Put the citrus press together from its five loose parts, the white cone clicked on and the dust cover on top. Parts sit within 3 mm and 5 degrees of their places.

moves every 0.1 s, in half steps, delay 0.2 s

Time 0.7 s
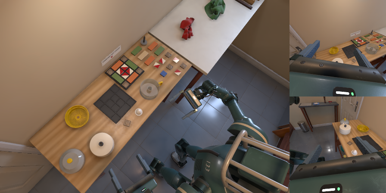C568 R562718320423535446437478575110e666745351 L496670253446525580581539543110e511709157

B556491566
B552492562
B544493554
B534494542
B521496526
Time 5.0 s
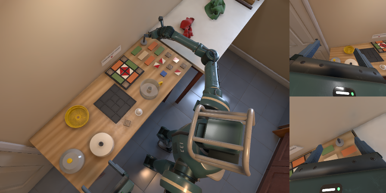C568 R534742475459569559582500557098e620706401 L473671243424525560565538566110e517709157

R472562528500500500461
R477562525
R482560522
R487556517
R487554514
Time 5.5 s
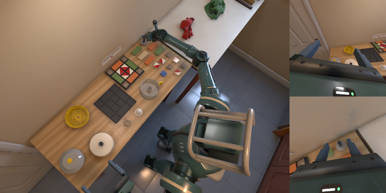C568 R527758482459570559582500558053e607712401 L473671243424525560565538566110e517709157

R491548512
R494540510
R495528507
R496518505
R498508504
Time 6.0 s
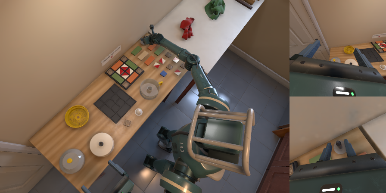C568 R524772486459570559582500558041e596719399 L473671243424525560565538566110e517709157

hold
hold
hold
hold
R500500500500500500472
hold
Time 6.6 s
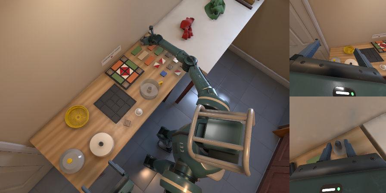C568 R523775487459569559582500558041e593720398 L473671243424525560565539566110e517709157

hold
hold
hold
hold
R500492500
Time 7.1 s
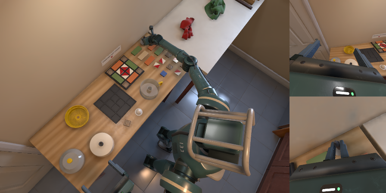C568 R524775487459569559582500557015e593720398 L473671243424525560565539566110e517709157

R500478500
R500460496
R496442486
R489440465500496500500
R479450436500490500500
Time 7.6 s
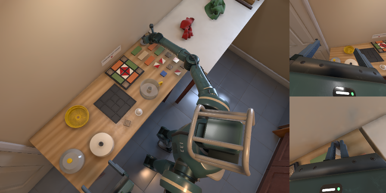C568 R523769486459570559582500557015e595718399 L473671243424525560565539566110e517709157

R471468413500488500500
R465480400500488500500
R465486395500486500500
R465488395500486500500e520486502
R463490396498486501500
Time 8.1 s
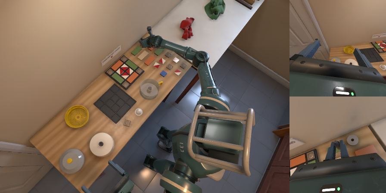C568 R517759468454569556577500564015e608712401 L473671243424525560565539566110e517709157

R462490395498486501500
R465490395499486498500
R464488394499486498500
R463486396500486500500
R464488394500486500500
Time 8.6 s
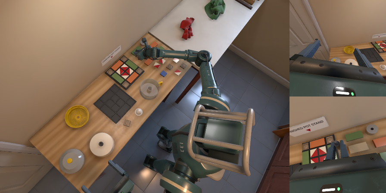C568 R507755436447569548567500574015e611710401 L473671243424525560565538566110e517709157

R465488395500486500500e474498499
R465488395500486500500e467494498
R464488394498486501500e461494497
R464488394500486500500
R465486395500486500500
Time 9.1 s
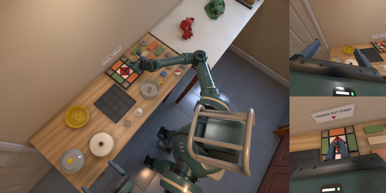C568 R498751407441569541557500582015e605710401 L473671243424525560565539566110e517709157

R465488395500486500500
R465488395500486500500
R465488395499486498500e440494484
R465488395497486499500e434490478
R465490395500486500500e435494475
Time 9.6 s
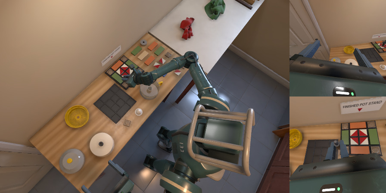C568 R488748378436569533546500589015e590710398 L473671243424525560565539566110e517709157

R466494397500486500500
R465496395500486500500
R467498394500486500500
R467500394500486500500
R467502394498486501500e436500449
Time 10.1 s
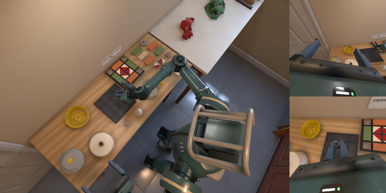C568 R479746349432570524533500594015e571709390 L473671243424525560565539566110e517709157

R467504394498486501500e438496444
R466502397500486500500
R467502394500486500500
R468502396500486500500
R467502394500486500500
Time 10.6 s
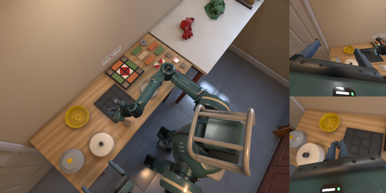C568 R469746320430570515521500598015e553709375 L473671243424525560565539566110e517709157

R467502394500486500500
R467502394499486503500
R469502402499486503500
R472502412500488500500
R481502435500492500500
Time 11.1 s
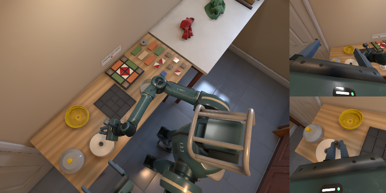C568 R460747291428569506508500600015e540711354 L473671243424525560565539566110e517709157

R489502460500494500500
R494500482
hold
hold
hold
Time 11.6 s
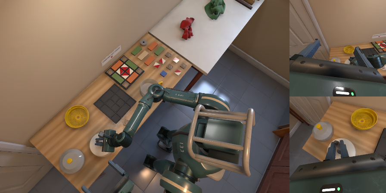C568 R456748278428570502502500600015e536711341 L473671243424525560565539566110e517709157

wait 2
R505508497
R511518496e500504500
R510524497e500508500
R503526498e502508503
R502520499500494500500
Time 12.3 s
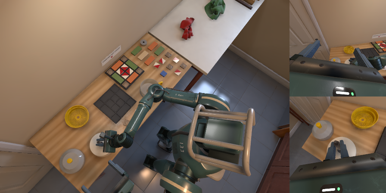C568 R458750278428569502502500600015e536711341 L473671243424525560565538566110e517709157

R500510500500486500500
R500506500500478500500
R499502498500472500500
R499500498500466500500
R501500497500464500500
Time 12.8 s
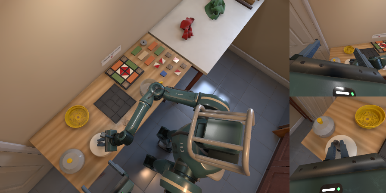C568 R458754277428569493490500599015e537713345 L473671243424525560565539566110e517709157

R501500497500464500500
R501500497500464500500
R499500498500464500500
R499500498500466500500
R501500497500464500500
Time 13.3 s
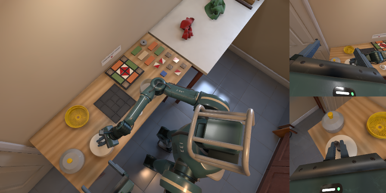C568 R458754277435569469457500590015e540713353 L473671243424525560565538566110e517709157

R501502497500464500500
R501502497500464500500
R502502499501466502500
R499500498501470502500
R499502498501474502500
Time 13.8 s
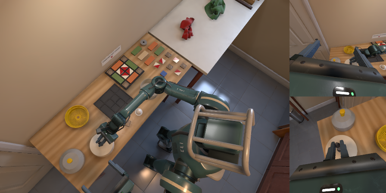C568 R459754276449569449430501571015e541715356 L473671243424525560565539566110e517709157

R499502498501482502500
R500502500502490499500
R498504501502500499500
R498506501501510502500
R497510502503520501500
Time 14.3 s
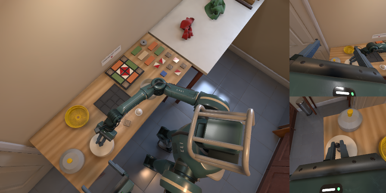C568 R459754276458569441419501558015e541718354 L473671243424525560565539566110e517709157

R497516502502526499500
R499520503500528500500
R499522503502526499500
R499524503502518496500
R499524503502512496500
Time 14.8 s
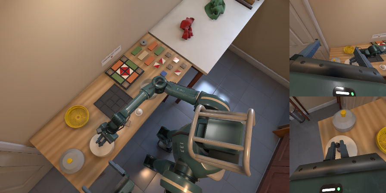C568 R458754276446568450432500573015e542715356 L473670243424525560565539566110e517709157

hold
hold
hold
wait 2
R501520502502496496500
R500518500502490496500
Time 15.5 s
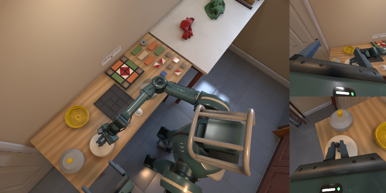C568 R458755276443568454437500578015e541714356 L473671243424525560565539566110e517709157

R500518500503484498500
R500518500503480498500
R500518500503484498500
R500518500503490498500
hold
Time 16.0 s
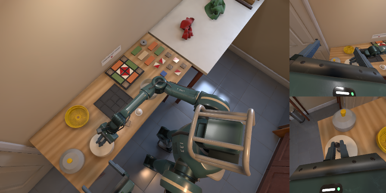C568 R458755276448568448429500570015e542715356 L473670243424525560565539566110e517709157

hold
hold
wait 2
R500516500503500498525
hold
R499506498
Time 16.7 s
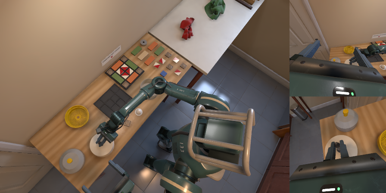C568 R458755276451568446426500567015e542716356 L473670243424525560565539566110e517709157

hold
hold
hold
hold
hold
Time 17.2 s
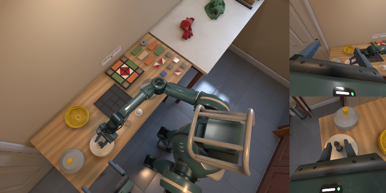C568 R458757276451569447426500567040e542717355 L473671243424525560565539566110e517709157

R501494502
R505484504e499482505
R507468508
R510448510
R514436517
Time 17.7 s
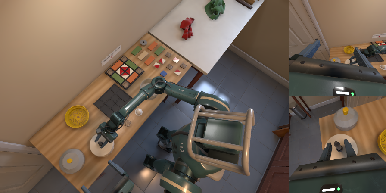C568 R459756276451569447426499567040e542715356 L473671243424525560565538566110e517709157

R519430521
R524436525
R528450528
R521468525
R514484517
